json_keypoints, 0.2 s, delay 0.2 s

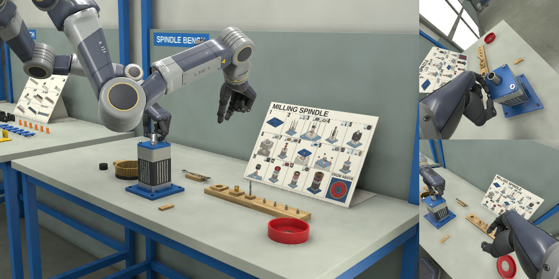R 465 -350 1152, -8 33 -94, 96 26 1, 12, tips 15 28 125, 15 66 125, 6 44 74, -10 40 66, -21 39 60. L 544 34 1009, 0 1 -100, -18 98 1, 6, tips 17 -32 105, 19 -61 107, 7 -44 67, -10 -42 59, -22 -41 53. Base. Camera -478 -1222 1382, 70 68 -22, 70 -71 1
{"right": {"points": [475.1, -389.3, 1265.2, 449.7, -353.8, 1152.4, 480.2, -345.5, 1152.5], "thumb": [15.0, 28.3, 124.6], "index": [15.3, 66.1, 125.1], "middle": [6.4, 43.9, 74.5], "ring": [-9.6, 39.9, 65.7], "little": [-21.5, 39.2, 59.5]}, "left": {"points": [543.8, 32.7, 1128.8, 541.6, 46.4, 1008.9, 546.2, 21.3, 1008.7], "thumb": [17.2, -31.9, 105.2], "index": [19.5, -61.3, 107.5], "middle": [6.6, -43.7, 66.7], "ring": [-10.0, -41.9, 59.2], "little": [-22.2, -41.2, 53.5]}, "base": [0.0, 0.0, 0.000]}

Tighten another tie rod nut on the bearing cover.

{"right": {"points": [474.5, -388.8, 1265.5, 449.4, -353.4, 1152.6, 479.4, -345.2, 1152.8], "thumb": [15.0, 28.5, 124.7], "index": [15.2, 65.8, 125.0], "middle": [6.4, 44.0, 74.7], "ring": [-9.6, 39.8, 65.7], "little": [-20.9, 39.1, 59.2]}, "left": {"points": [541.8, 34.3, 1129.2, 531.7, 43.4, 1009.3, 551.6, 26.1, 1009.2], "index": [18.6, -62.7, 107.4], "middle": [6.6, -43.6, 73.7], "ring": [-9.9, -40.0, 66.4], "little": [-21.1, -38.7, 59.3]}, "base": [0.0, -0.2, 0.000]}
